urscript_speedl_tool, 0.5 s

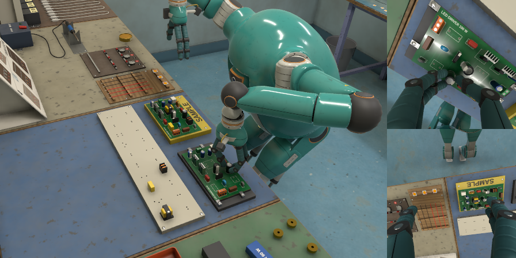R -26 627 1268, 0 100 0, 37 0 -93, 126, tips 0 -75 146, 12 74 147, -12 74 147. L 143 792 860, 4 100 -2, -86 4 50, 14, tips 0 16 146, 12 -15 147, -12 -15 147. Base. Camera 834, 3 61 79, 100 -5 0

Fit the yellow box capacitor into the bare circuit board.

speedl(in_tool([0.000, 0.000, 0.000, 0.00, 0.00, 0.00]), a=5) # right
rq_move(0) # right
set_thumb([0.000, 0.000, 0.000]) # right
set_index([0.000, 0.000, 0.000]) # right
set_middle([0.000, 0.000, 0.000]) # right
speedl(in_tool([0.004, 0.003, -0.022, -0.01, -0.01, -0.03]), a=5) # left
rq_move(217) # left
set_thumb([0.000, 0.002, 0.000]) # left
set_index([0.000, 0.002, -0.002]) # left
set_middle([0.000, 0.000, 0.000]) # left
set_base([0.000, 0.000, 0.000])
